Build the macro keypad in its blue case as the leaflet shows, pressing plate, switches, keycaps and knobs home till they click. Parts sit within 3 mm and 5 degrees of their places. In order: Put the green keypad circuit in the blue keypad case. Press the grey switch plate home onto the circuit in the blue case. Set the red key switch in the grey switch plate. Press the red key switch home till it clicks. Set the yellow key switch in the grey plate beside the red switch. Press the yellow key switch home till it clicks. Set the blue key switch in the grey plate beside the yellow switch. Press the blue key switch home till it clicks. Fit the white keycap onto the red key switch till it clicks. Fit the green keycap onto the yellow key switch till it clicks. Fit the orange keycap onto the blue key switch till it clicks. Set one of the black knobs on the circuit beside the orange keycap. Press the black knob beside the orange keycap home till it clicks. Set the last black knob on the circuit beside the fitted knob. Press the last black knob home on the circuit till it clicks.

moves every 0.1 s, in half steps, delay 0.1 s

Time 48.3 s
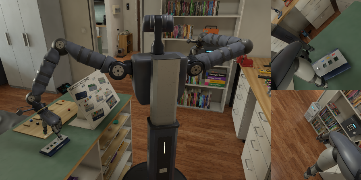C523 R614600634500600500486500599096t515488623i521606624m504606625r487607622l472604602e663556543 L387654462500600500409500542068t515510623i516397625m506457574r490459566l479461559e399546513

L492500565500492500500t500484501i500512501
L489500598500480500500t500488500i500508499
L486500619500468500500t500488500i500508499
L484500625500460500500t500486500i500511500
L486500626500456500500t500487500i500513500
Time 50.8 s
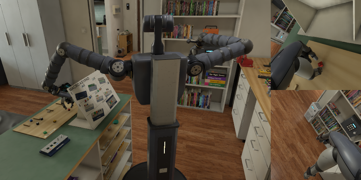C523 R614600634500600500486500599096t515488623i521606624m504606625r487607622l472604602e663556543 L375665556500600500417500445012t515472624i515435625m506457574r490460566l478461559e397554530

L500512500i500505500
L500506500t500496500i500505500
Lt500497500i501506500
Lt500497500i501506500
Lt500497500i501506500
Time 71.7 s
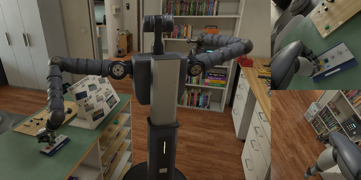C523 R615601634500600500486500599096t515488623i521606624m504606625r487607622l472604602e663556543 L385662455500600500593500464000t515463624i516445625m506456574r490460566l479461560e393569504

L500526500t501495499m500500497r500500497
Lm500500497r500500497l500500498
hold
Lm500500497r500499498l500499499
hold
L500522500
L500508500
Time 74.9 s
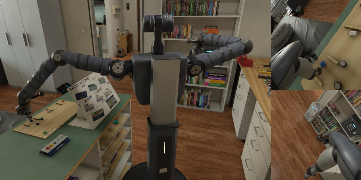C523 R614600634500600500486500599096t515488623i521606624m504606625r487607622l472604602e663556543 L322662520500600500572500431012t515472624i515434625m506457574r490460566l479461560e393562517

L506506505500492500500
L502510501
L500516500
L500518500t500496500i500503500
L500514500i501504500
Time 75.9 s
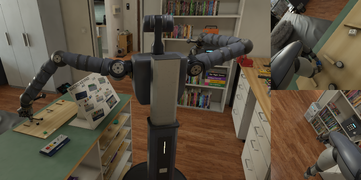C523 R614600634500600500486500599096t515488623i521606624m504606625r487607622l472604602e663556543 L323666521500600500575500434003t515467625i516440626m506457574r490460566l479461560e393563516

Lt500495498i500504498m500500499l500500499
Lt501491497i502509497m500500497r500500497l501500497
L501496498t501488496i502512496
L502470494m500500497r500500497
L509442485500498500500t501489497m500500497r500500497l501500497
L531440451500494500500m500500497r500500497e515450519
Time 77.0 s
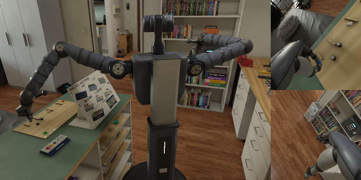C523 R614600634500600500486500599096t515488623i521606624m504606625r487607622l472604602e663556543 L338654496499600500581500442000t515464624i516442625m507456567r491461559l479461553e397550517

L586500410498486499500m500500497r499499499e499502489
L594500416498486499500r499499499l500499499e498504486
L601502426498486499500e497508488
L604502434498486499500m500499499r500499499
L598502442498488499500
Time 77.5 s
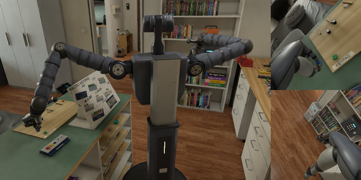C523 R614600634500600500486500599096t515488623i521606624m504606625r487607622l472604602e663556543 L364654473499600499589500453001t515464624i516442625m507456564r490459557l479459552e396552513

L591502452501492498500m500499499r500499499l500499499
L576504461501496498500
L560508468498496499500
L539512480t501488496r500498499
L523514487
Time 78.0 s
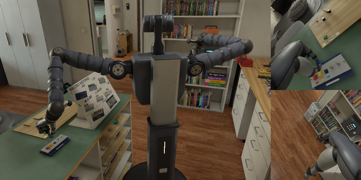C523 R614600634500600500486500599096t515488623i521606624m504606625r487607622l472604602e663556543 L385655462499600498591500459001t515464624i516442625m507455563r490458556l478458551e394559509

L511508493
hold
hold
hold
L502508501500496500500
L502514501501490498500
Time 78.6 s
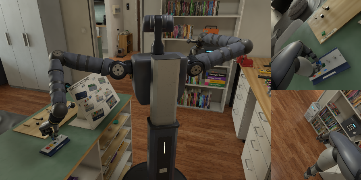C523 R614600634500600500486500599096t515488623i521606624m504606625r487607622l472604602e663556543 L387656461500600498592500460001t515464624i516442625m507455563r490457555l478458551e394561508

L500518500
L498518499
L500516500499500502500
L500512500
L500512500
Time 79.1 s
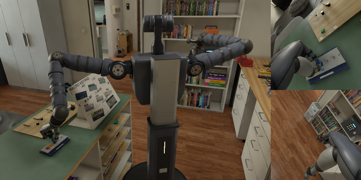C523 R614600634500600500486500599096t515488623i521606624m504606625r487607622l472604602e663556543 L387661461500600498593500463001t515464624i516442625m507455563r490457555l478458551e393563506

L500510500
L500506500
hold
hold
hold
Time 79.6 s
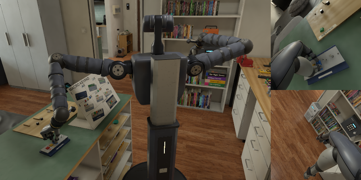C523 R614600634500600500486500599096t515488623i521606624m504606625r487607622l472604602e663556543 L387663461500600498593500463001t515465624i516442625m507455563r490457555l478458551e393564506

L500500500t501494498i501506498
L500502500t500499500i500501500
Lt500502500i500498500
L500500500t500503500i500497500
L500498500t500503500i500496500
L500496500
L498490499503500500500t500503500i499499500m500500502r500501502l500501501
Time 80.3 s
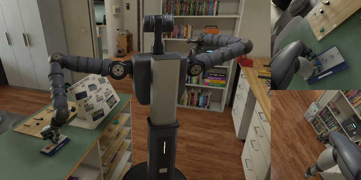C523 R614600634500600500486500599096t515488623i521606624m504606625r487607622l472604602e663556543 L387663461500600498593500463007t515468624i516437625m507455563r490457555l478458551e393564506

L498486499t500495500i499503500m500502512r500503511l501503509
L498490499
L500494500i500504500
L500498500t500497500i500504500
L500502500t500497499i500503499m500499500r499500500
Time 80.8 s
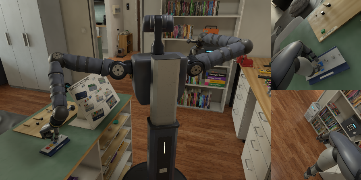C523 R614600634500600500486500599096t515488623i521606624m504606625r487607622l472604602e663556543 L387660461500600500593500463000t515463624i516441625m507457574r490460566l479461560e393563506

L500508500t501493498i501507498m500500498r500500498l500499498
L500514500t500499500i500501500m499500500r500500499l500499500
L500516500t500496499i500504499m500500499r500500499l500500499
L500518500t500497499i500503499m500500497r500500498l500500498
L499526502r500500497
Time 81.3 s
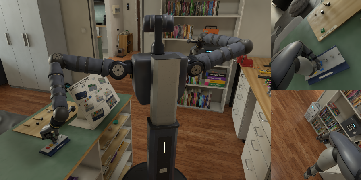C523 R615601634500600500486500599096t515488623i521606624m504606625r487607622l472604602e663556543 L387662461499600499593500463000t516459623i516446624m506457573r490460565l479461558e393565506

L499530502m500500497l501500497
Lm500500497r500499498l500499498
hold
L499528502502500497500
hold
hold
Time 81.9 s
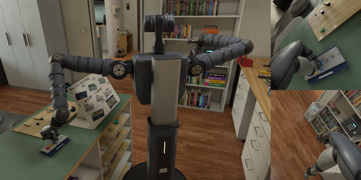C523 R615601634500600500486500599096t515488623i521606624m504606625r487607622l472604602e663556543 L387662461499600500593501463000t515459623i517446624m507456568r490459561l478460555e393565505

L499512502
L498494503r500500499
L487472510t500501500i500499500m500500501r499500500
L474454520t500508501i499492501m500500502r500500502l500500502
L448460541500496500500t500513502i499488502r500501505
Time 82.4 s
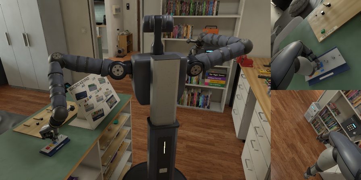C523 R614600634500600500486500599096t515488623i521606624m504606625r487607622l472604602e663556543 L385658462500600500593500463000t515459623i517446624m507457569r490459561l478460555e394559509

L422476561500494500500t500512501i499489501m500500502
L405490570500494500500m500500502r500500502l500500502
L402498573500492500500m500500502r500500501
L408500575500490500500m500500502
L414498580499490502500m500500502l501501501e512478530
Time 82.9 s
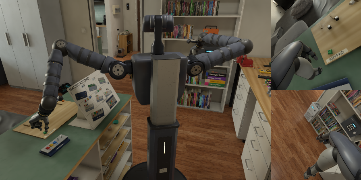C523 R614600634500600500486500599096t515488623i521606624m504606625r487607622l472604602e663556543 L362654480501600500595500469012t515472624i516434625m507456572r490460566l478460558e399545517

L423496589499492502500
L434498598500492500500
L446500605500490500500
L458500609499490502500
L473498616499492502500e513490548
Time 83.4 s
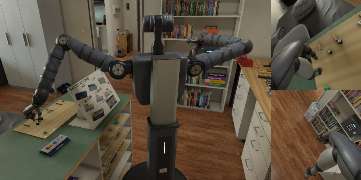C523 R614600634500600500486500599096t515488623i521606624m504606625r487607622l472604602e663556543 L343654506501600500598499478012t515472624i516434625m507457574r490460566l479461559e403540524

L485498617500492500500e513496561
L492500618502492501500e517500569
L497502614502492501500e522504576
L499506606500494500500
L499510593500496500500
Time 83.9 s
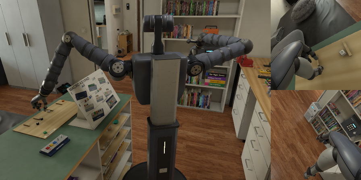C523 R614600634500600500486500599096t515488623i521606624m504606625r487607622l472604602e663556543 L340654538500600500599500486012t515472624i516434625m507457574r490460566l479461559e407541543

L499522570500496500500
L500532546
L500534523
L498528506
L498516499
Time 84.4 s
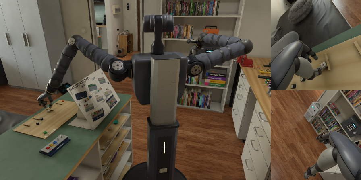C523 R614600634500600500486500599096t515488623i521606624m504606625r487607622l472604602e663556543 L340661552500600500599500488012t515472624i516434625m507457574r490460566l479461559e408549553

hold
hold
L503506500500488500500
L503516500500476500500
L502522501500482500500
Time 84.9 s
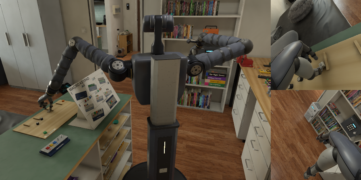C523 R614600634500600500486500599096t515488623i521606624m504606625r487607622l472604602e663556543 L340664551500600500600500494012t515472624i516434625m507457574r490460566l479461559e409552557

L500520500t500497500i500502500
L500514497t500496500i500503500
L500506497t500496500
Lt500496500i500503500
Li500503500
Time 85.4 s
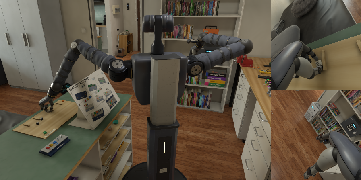C523 R614600634500600500486500599096t515488623i521606624m504606625r487607622l472604602e663556543 L340667551500600500600500499007t515469624i516436625m507457574r490460566l479461559e409555559

Lt500497500i500503500
Lt500496500i500504500
Lt500498499i500503499
Lt500492497i501508497m500500498r500500498l500500498
L500496500t501487495i502512495m500500497r500500497
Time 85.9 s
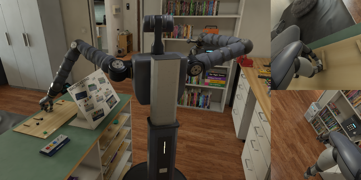C523 R614600634500600500486500599096t515488623i521606624m504606625r487607622l472604602e663556543 L340667551500600500600500499004t515467624i516439625m507456573r490460566l479461559e409555559

L501470496500510500500l501500497
L501442486500522500500m500500497r500500497
L508436451500534500500i502511497m500500497r500500497l501499498
L513446411500546500500m500500497r500500497l500500498
L519472388500552500500m500500497r500500497l500500498e474460371
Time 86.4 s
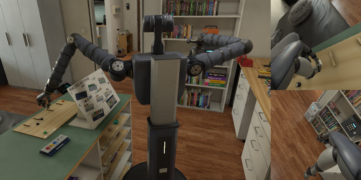C523 R615601634500600500486500599096t515488623i521606624m504606625r487607622l472604602e663556543 L341654541500600499597500475002t515465623i516440625m507456569r490460561l479460555e407540540

L522496380500554500500e476490395
L524504382500552500500i501512496m500500497r500499497l500499498e476512423
L525504383498548499500e478524447
L531502382498542499500i502512496m500500497l500499498e478530460
L538500383500536500500m500499498r500499498e480534464
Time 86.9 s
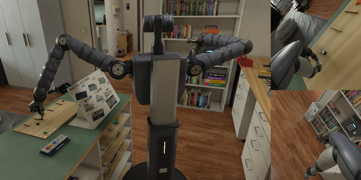C523 R614601634500600500486500599096t515488623i521606624m504606625r487607622l472604602e663556543 L349654509499600499575500434002t515465623i516440625m507456565r490459558l479459552e401543520

L544500385500526500500
L547500387498516499500
L554500392m500500499r499498499l500499499
L558502396500498500500
L564502398500488500500
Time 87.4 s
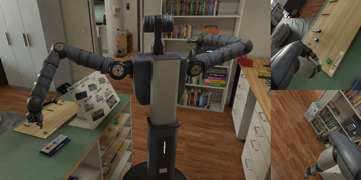C523 R614600634500600500486500599096t515488623i521606624m504606625r487607622l472604602e663556543 L363654478499600499566500425003t515465623i516440625m507455563r490457556l478458551e396553511

L566500402500480500500
L562500411500474500500
L556504419498470499500e485558486
L546506434498464499500e487562495
L536510447497462500500e492550494
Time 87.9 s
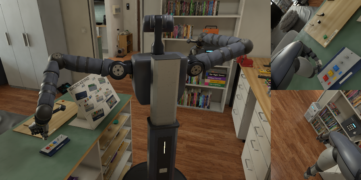C523 R614600634500600500486500599096t515488623i521606624m504606625r487607622l472604602e663556543 L379654455499600499583500444003t515465623i516440625m507455563r490457556l478458551e393567505

L524516466500468500500
L514518483500476500500
L505512494498486499500
L501504498
hold
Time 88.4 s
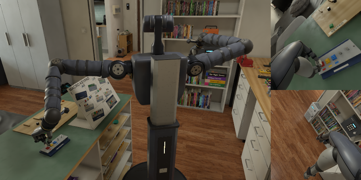C523 R614600634500600500486500599096t515488623i521606624m504606625r487607622l472604602e663556543 L383657450500600498592499461002t515465623i516440625m507455563r490457556l478458551e392571504

hold
L498504499500496503500
L498510499501492506500
L500514500502494504500
L500512500
L500512500t502488497
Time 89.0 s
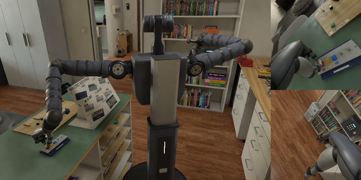C523 R614600634500600500486500599096t515488623i521606624m504606625r487607622l472604602e663556543 L383660450498600499593502464002t515465623i516440625m507455563r490457556l478458551e392573503

L500514500
L500516500
L500518500
L500518500
hold
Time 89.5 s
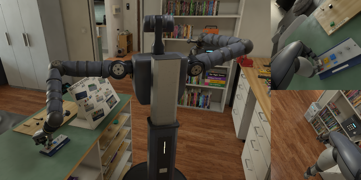C523 R615601634500600500486500599096t515488623i521606624m504606625r487607622l472604602e663556543 L382661450497600499593502464003t516465624i516439625m507455563r490457556l478458551e392574503

hold
L500506500t501494498i501507498
L500498500t500499500i500501500
L500498500t500502500i500498500
L499494502t500501500i500499500
L493476512500504500500t500501500i500498500
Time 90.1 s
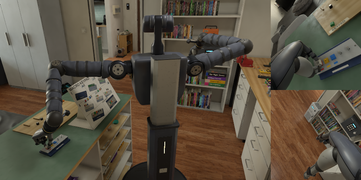C523 R614600634500600500486500599096t515488623i521606624m504606625r487607622l472604602e663556543 L382661450498600499593502464005t515467624i516438625m507455563r490457556l478458551e392573503

L484460530500508500500t500502500i500497500
L466464563501516498500t500504500i500498500m500500501r500500501l500500501
L450480590501522498500m500501506r500502504l500502504
L442492600500528497500t500503500i499499500m499501508r500501503l500501503
L442498600500528497500m499501507r500502506l501502505
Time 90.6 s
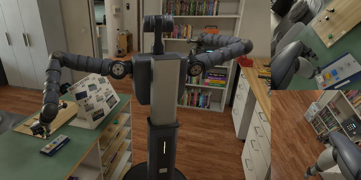C523 R614600634500600500486500599096t515488623i521606624m504606625r487607622l472604602e663556543 L374654465498600499588501452010t515471624i516436625m507456566r490458558l478459553e395557512

L449504592501526498500m500502504r500501505l501500503
L456510580501522498500m500500503r500500504l500500503
L466522560501516498500r500500502l500500502
L475532542501510498500m500499502r500500502e495512503
L488534521m500499502l501500501
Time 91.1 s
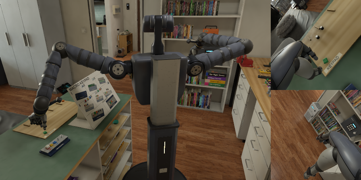C523 R614601634500600500486500599096t515488623i521606624m504606625r487607622l472604602e663556543 L362658487500600500576500435011t515472624i515434625m506457572r490459564l478460558e396552516

L495528506r500500502l501500501
L502516501
hold
Ll500501501
hold
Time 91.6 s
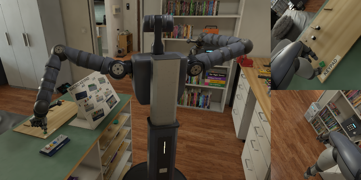C523 R614600634500600500486500599096t515488623i521606624m504606625r487607622l472604602e663556543 L361662488500600500575500434011t515472624i515434625m507456574r490459566l479460559e396554515

hold
L499508502
L500518503
L500522503500498500500
L500520500t500497500i500503500
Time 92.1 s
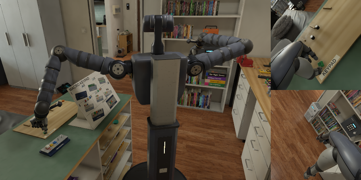C523 R614600634500600500486500599096t515488623i521606624m504606625r487607622l472604602e663556543 L361666489500600500576500435011t515472624i515434625m507456574r490459566l479461560e395556514

L500514500t500496500i500504500
Lt500496500i500504500
Lt500496500i501504500
Lt500497500i501504500
Lt500501500i500501500
